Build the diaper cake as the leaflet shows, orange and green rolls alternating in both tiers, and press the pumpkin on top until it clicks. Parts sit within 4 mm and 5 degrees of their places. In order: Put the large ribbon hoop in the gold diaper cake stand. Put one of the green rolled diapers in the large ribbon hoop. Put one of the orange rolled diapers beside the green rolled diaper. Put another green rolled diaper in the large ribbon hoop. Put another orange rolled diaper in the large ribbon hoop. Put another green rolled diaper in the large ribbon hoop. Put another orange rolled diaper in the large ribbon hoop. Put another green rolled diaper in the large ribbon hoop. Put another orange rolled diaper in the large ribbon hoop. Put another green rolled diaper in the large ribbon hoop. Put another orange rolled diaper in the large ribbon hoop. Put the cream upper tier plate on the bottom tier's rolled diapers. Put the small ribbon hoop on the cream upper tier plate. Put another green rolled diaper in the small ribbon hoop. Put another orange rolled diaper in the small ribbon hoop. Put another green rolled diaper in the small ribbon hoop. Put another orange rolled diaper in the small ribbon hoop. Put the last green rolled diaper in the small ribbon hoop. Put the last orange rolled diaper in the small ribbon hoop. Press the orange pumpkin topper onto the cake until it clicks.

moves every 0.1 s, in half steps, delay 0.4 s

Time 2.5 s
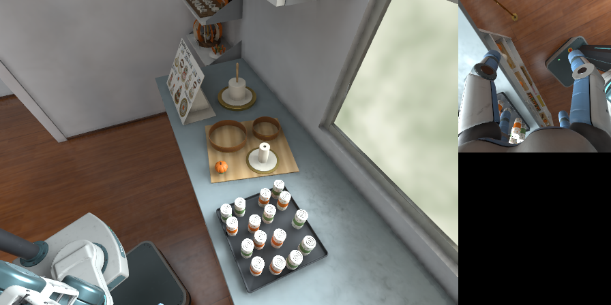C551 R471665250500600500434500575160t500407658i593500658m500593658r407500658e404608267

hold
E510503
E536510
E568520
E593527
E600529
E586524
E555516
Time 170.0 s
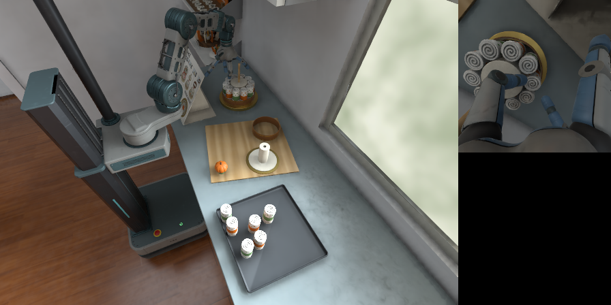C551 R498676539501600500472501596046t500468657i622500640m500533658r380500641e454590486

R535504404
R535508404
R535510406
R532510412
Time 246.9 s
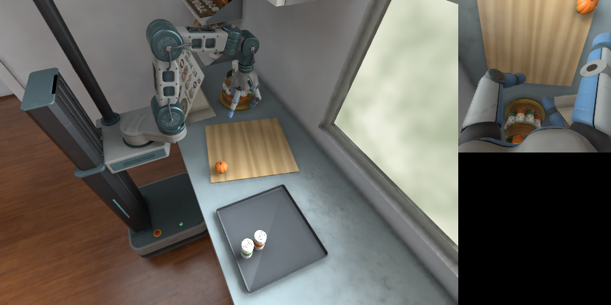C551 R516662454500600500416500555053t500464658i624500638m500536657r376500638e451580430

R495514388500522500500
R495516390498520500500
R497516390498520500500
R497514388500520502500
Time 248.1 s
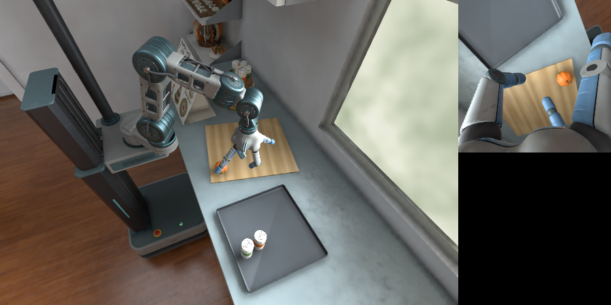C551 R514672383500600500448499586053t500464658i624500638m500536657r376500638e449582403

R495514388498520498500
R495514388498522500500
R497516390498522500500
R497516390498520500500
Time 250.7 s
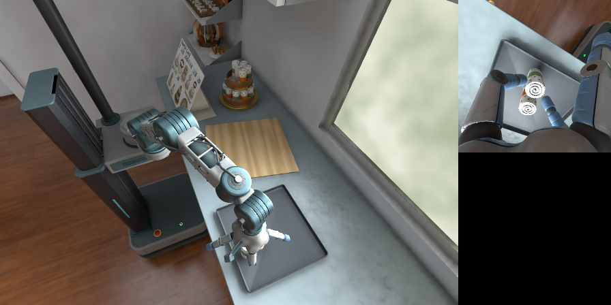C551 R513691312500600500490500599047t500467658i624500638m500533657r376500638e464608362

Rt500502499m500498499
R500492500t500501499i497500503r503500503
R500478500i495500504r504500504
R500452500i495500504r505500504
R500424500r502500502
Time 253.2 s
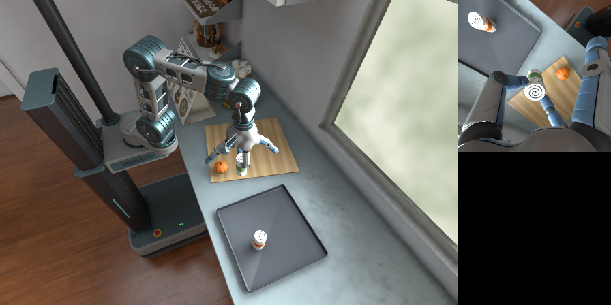C551 R509656377500600500482500598039t500472657i618500643m500529657r382500643e443580404

R497492611502496500500
R495492611502496502500
R495490613502494502500
R497492613502494500500
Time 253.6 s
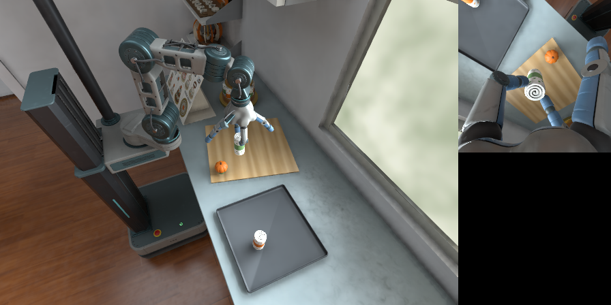C551 R508655401501600499479501598039t500472657i618500643m500529657r382500643e437579414

R497492611
R497492611502496500500
R497492611502494500500
R497492613500494500500
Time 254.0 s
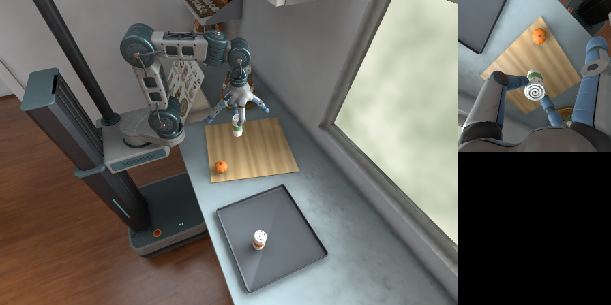C551 R507652428500600500475500597039t500472657i618500643m500529657r382500643e435579422

R497492613500496500500
R497492613502496500500
R495492611502496500500
R495492611502494500500
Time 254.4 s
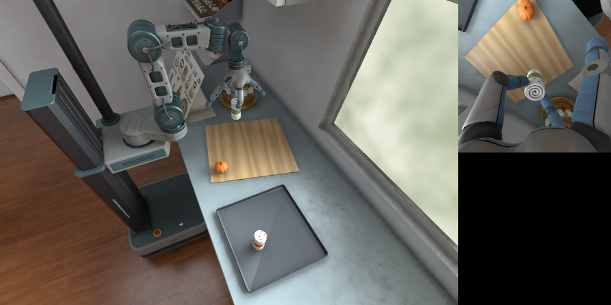C551 R506651448500600500473500596039t500472657i618500643m500529657r382500643e437579427

R497492611
R497492611500496500500
R497492611500496500500
R495492613502494500500
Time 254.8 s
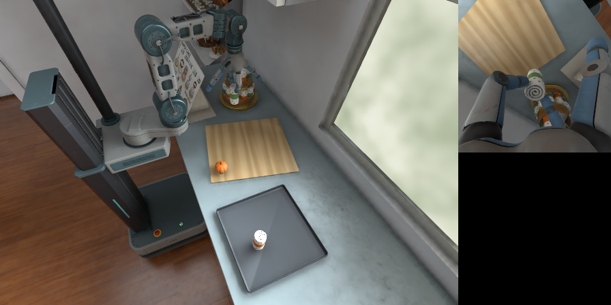C551 R505649475500600500469500595039t500472657i618500643m500529657r382500643e443580440

R495494609502494498500
R496494603
R497494587502498498500
R499496561500498500500
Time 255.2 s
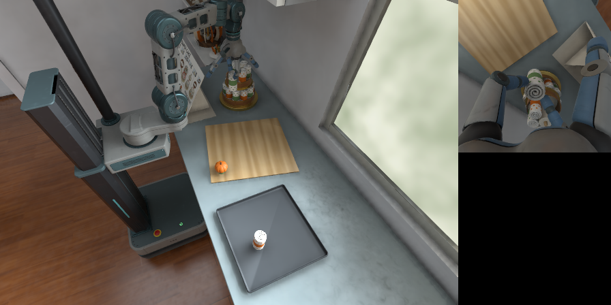C551 R503647499499600499466500594039t500472657i618500643m500529657r382500643e449581455

R501496531
R500498512
R500500502502498498500
hold
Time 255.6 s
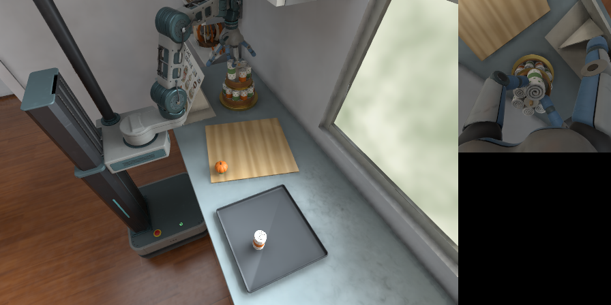C551 R502646518500600500464500593039t500472657i618500643m500529657r382500643e453584465

hold
hold
R510508502
R517518505
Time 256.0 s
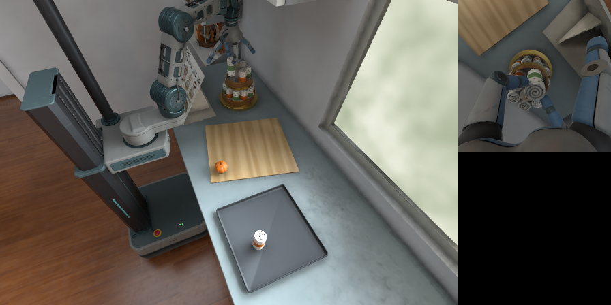C551 R502646522500600500463500593039t500472657i618500643m500529657r382500643e453585469

R517534505
R514544504502500502500
R506552501
R504554501
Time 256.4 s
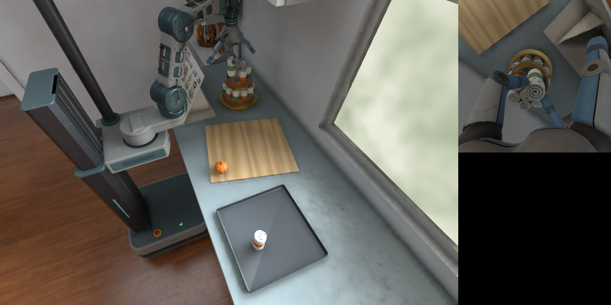C551 R503647522500600500463500593039t500472657i618500643m500529657r382500643e455585469

R500542500
R500526500
R500512500t500501500m500499500
Rt500499500m500501500
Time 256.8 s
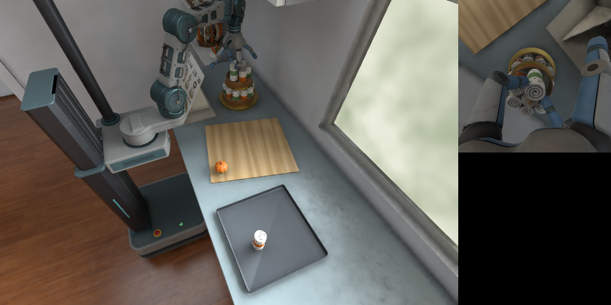C551 R506655523499600501463499593039t500472657i618500643m500529657r382500643e457586470

Rt500498500m500502500
Rt500498500m500502500
Rt500498500
Rt500498500i503500498r497500498
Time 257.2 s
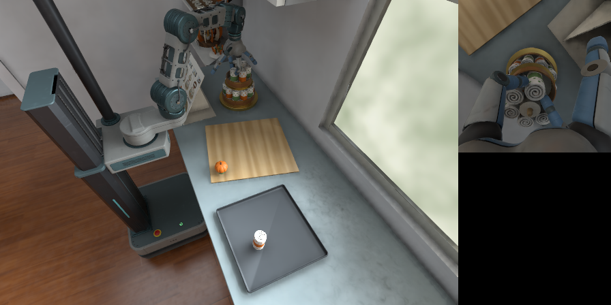C551 R506662523499600501463499593039t500471657i618500643m500530657r382500643e458587470

Ri504500496r496500497
Ri504500496r496500497
Rm500501500r497500497
Ri502500498
hold
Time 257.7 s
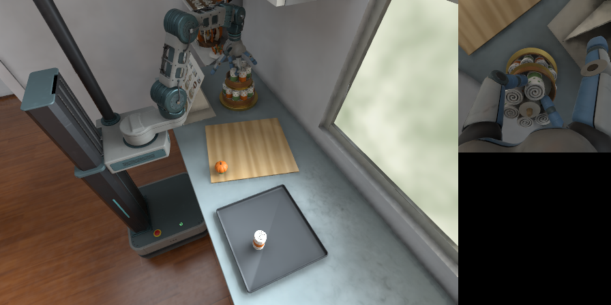C551 R506662523499600501463499593044t500469657i619500642m500532657r381500642e458587470

R500492500
R500478500
R499466492498502498500t500496500m500504500r500500501
R501460480
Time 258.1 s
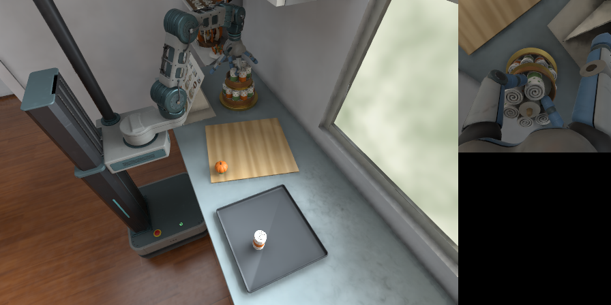C551 R506662523499600501463499593046t500468657i623500639m500532657r377500638e458587470

R503468456498504500500r499500500
R506488424500506500500
R507504402500506500500
R507512392500506502500
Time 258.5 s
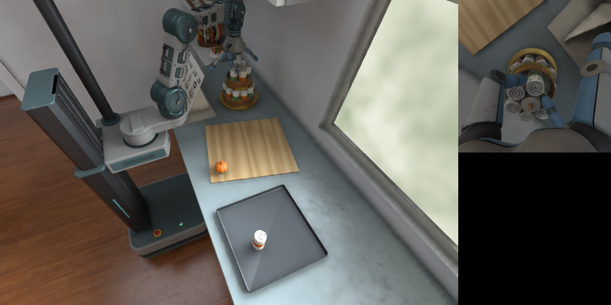C551 R506657522500600500464500593049t500466657i624500638m500534657r376500638e457586470

R509514390500508502500
R509516388500508500500
R507514388498508500500
R507514390498508500500
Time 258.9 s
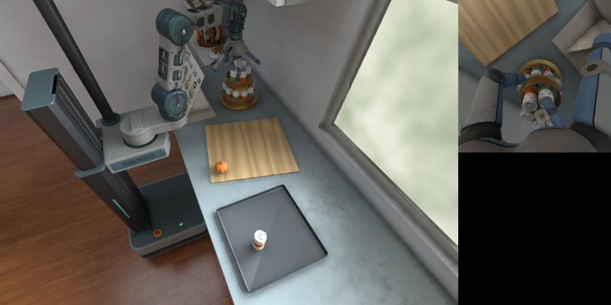C551 R507655505500600501467500594053t500464657i624500638m500536657r376500638e453583460

R509516392498508502500
R509516390500508502500
R507516388500508500500
R507516388498508500500
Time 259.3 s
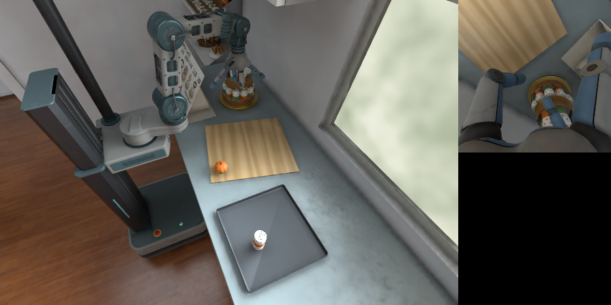C551 R509658482500600501472500596053t500464657i624500638m500536657r376500638e449580446

R507516390498508500500
R509516392500508500500
R507514390500508500500
R507514388498508500500
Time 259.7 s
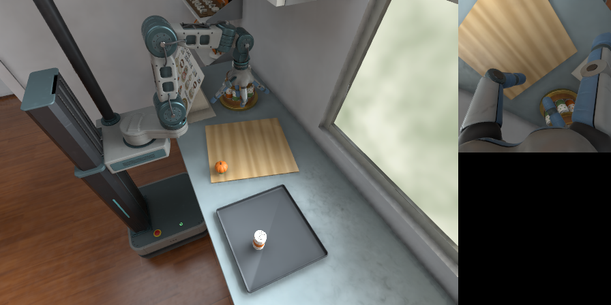C551 R511662458500600501478499598053t500464657i624500638m500536657r376500638e446580435

R509516390498508500500
R509516390498508500500
R509516390500508500500
R507516390500508500500
